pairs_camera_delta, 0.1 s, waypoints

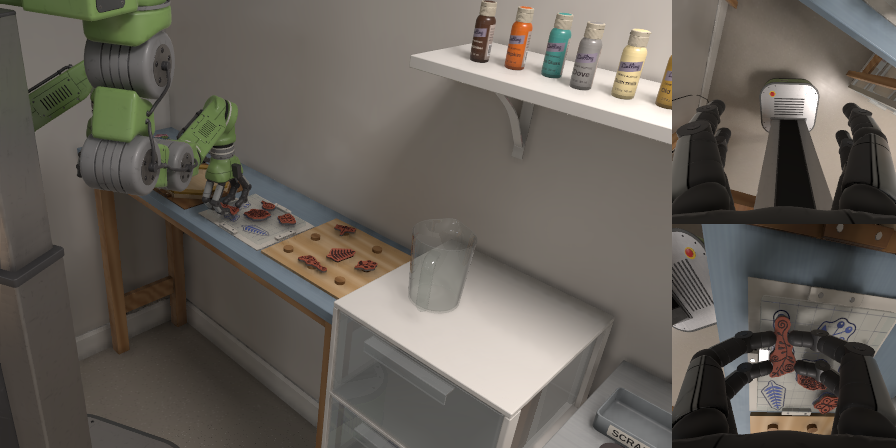R -277 -38 1628, 0 88 48, 58 -40 71, 10, tips 19 -14 130, 18 12 131, -18 19 130, -18 -21 131. L -517 -112 1473, -7 88 47, 94 22 -26, 126, tips 18 74 147, 18 -74 147, -18 -74 147, -18 74 147. Base. Camera 784, 7 -88 -47

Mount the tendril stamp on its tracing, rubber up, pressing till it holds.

R: position x=+0 y=+5 z=+3 rotation rx=+0.2 ry=-0.6 rz=-0.4 grip=-10 thumb thumb_x=+0 thumb_y=+4 thumb_z=-2 index index_x=+0 index_y=-11 index_z=-7 middle middle_x=+0 middle_y=-6 middle_z=-2 ring ring_x=+0 ring_y=+11 ring_z=-5 | L: position x=+0 y=+0 z=+0 rotation rx=+0.1 ry=+0.1 rz=+0.0 | base forward=+0 left=+0 turn_left=+0.0
